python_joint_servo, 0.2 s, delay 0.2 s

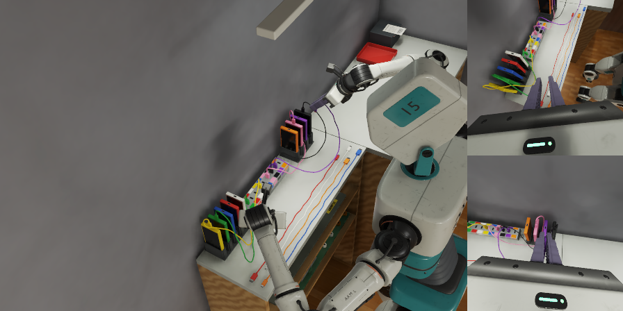R joints 104 62 -82 122 -108 83 60, 527 -260 246, 64 0 -76, 0 -100 0, 6. L joints 98 80 -75 116 -65 78 -25, 421 258 231, 26 -49 -83, -89 -45 -2, 19. Torso joints 352. Base. Camera -141 1035 1544, 44 -53 -72, -83 -55 -11
right.servo_j([1.812, 1.088, -1.432, 2.122, -1.893, 1.453, 1.041])
right.gripper.move(0.006)
left.servo_j([1.707, 1.402, -1.310, 2.030, -1.136, 1.364, -0.429])
left.gripper.move(0.019)
torso.move(0.352)
base.move(0.000, 0.000, 0.000)

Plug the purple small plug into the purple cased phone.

right.servo_j([1.786, 0.946, -1.495, 1.844, -1.857, 1.406, 0.912])
right.gripper.move(0.000)
left.servo_j([1.707, 1.404, -1.311, 2.033, -1.136, 1.363, -0.429])
